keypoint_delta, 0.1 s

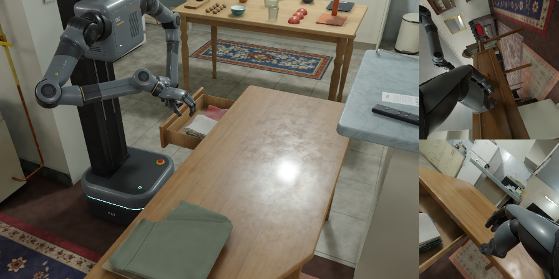R -111 826 1401, 33 94 -3, 94 -33 -12, 40, tips 16 18 124, 26 75 125, 6 75 125, -15 75 121. L -156 1031 1787, 86 31 -40, 37 17 91, 12, tips 17 -32 124, 25 -61 125, 6 -61 124, -14 -62 121. Base. Camera 1657, -1 57 82, 100 1 0

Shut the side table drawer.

R500501500496501500504498499t500500500i500500500m500500500r500500500 L504501499501501503498500495t500500500i500501499m500500501r500500500 B500500500
